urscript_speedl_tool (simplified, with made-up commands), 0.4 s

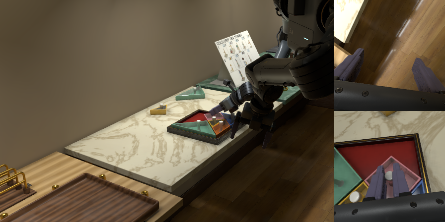R 190 706 1804, -70 58 41, 51 0 86, 17. L 240 571 1206, -17 93 34, 93 26 -25, 94. Base. Camera 770, -2 36 93, 100 4 0

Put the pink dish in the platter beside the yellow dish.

right: speedl(in_tool([0.003, 0.000, -0.002, 0.00, 0.00, 0.00]), a=5)
right: rq_move(136)
left: speedl(in_tool([0.000, 0.000, 0.000, 0.00, 0.00, 0.00]), a=5)
left: rq_move(0)
set_base([0.000, 0.000, 0.000])
